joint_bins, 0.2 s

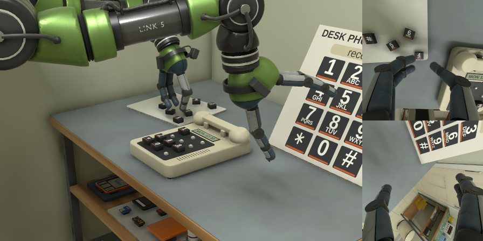R joints 10 -6 104 0 -91 0, 534 -299 1011, 72 -12 -68, 67 -12 73, 126, tips 0 -75 146, 12 74 147, -12 74 147. L joints 4 4 78 42 -76 87, 511 179 902, 8 -1 -100, 20 -98 3, 29, tips 0 24 146, 12 -22 147, -12 -22 147. Torso joints 838. Base. Camera 23 -1002 1339, 36 86 -35, 92 -40 -3

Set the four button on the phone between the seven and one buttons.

128 128 129 128 128 128 255 128 128 128 128 128 128 128 128 128 129 134 115 127 132 133 59 128 128 128 128 128 128 128 128 128 128 128 128 128
